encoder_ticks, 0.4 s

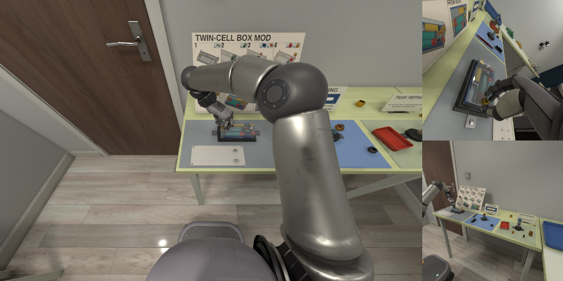R joints 129 -6 37 72 -43 -102 158, 483 -42 50, -2 -5 -100, -41 -91 5, 15, tips 12 22 105, 21 50 105, 5 50 105, -8 36 47. Torso joints 596. Base. Camera 123 0 457, 58 1 -82, 1 -100 0
3515,1983,2472,2862,1555,889,3846,15,12,22,105,21,50,105,5,50,105,-8,36,47,596,0,0,2048

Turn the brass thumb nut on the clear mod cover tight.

3515,1983,2472,2862,1555,889,3846,80,12,-8,104,20,86,106,6,85,105,-8,34,54,596,0,0,2048
